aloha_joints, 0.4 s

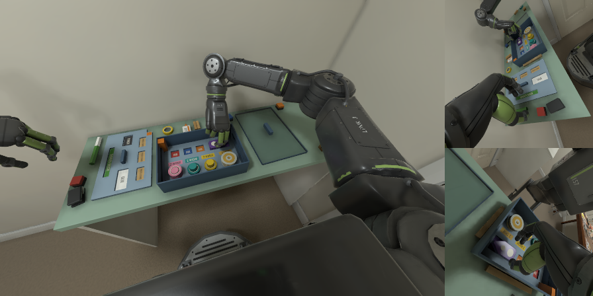R joints 90 26 -88 78 119 -102 -129, 455 -99 864, 14 20 -97, -99 0 -14, 43, tips 15 18 124, 24 76 125, 6 75 125, -10 42 57, -22 41 52. L joints 47 66 -12 101 103 -101 -47, 410 363 965, 11 7 -99, -28 96 4, 40, tips 15 -18 124, 24 -74 126, 6 -74 125, -10 -40 66, -21 -39 60. Torso joints 304. Base. Head -15 52. Camera 95 -19 1266, 59 -17 -79, -27 -96 0
[0.815, 1.161, -0.206, 1.762, 1.796, -1.765, -0.815, 0.42, 0.015, -0.018, 0.124, 0.024, -0.074, 0.126, 0.006, -0.074, 0.125, -0.010, -0.040, 0.066, -0.021, -0.039, 0.060, 1.567, 0.461, -1.530, 1.367, 2.074, -1.775, -2.253, 0.45, 0.015, 0.018, 0.124, 0.024, 0.076, 0.125, 0.006, 0.075, 0.125, -0.010, 0.042, 0.057, -0.022, 0.041, 0.052, 0.304, 0.000, 0.000, 0.000, -0.270, 0.904]

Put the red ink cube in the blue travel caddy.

[0.809, 1.162, -0.311, 1.664, 1.822, -1.747, -1.184, 0.31, 0.015, -0.022, 0.125, 0.024, -0.070, 0.126, 0.006, -0.071, 0.125, -0.010, -0.040, 0.065, -0.021, -0.039, 0.059, 1.767, 0.462, -1.530, 1.326, 2.245, -1.873, -2.147, 0.44, 0.015, 0.018, 0.124, 0.024, 0.077, 0.125, 0.006, 0.076, 0.125, -0.010, 0.042, 0.063, -0.022, 0.039, 0.058, 0.304, 0.000, 0.000, 0.000, -0.270, 0.904]
